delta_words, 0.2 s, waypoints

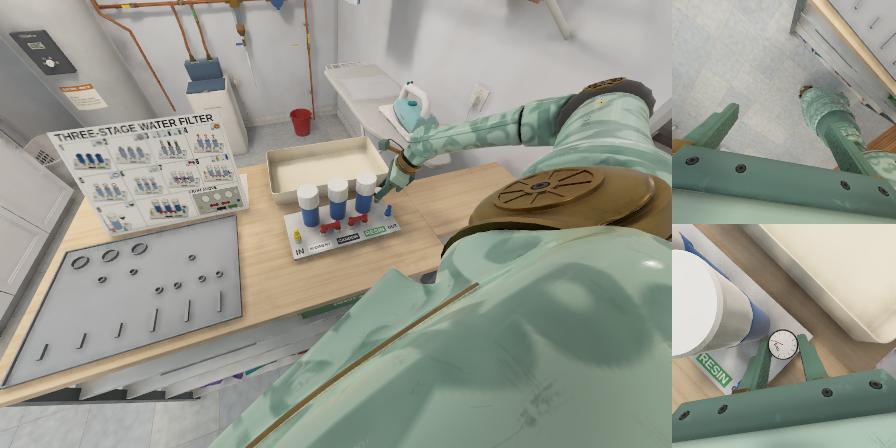R 145 512 531, -40 91 12, 29 1 96, 34. L -527 243 -196, 0 100 0, 73 0 69, 110. Base. Head -43 52. Camera 577, 0 79 61, 100 0 0

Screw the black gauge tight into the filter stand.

R right 1 up 1 away 1 cw 1 close 10 L right 0 B500500500 E500500
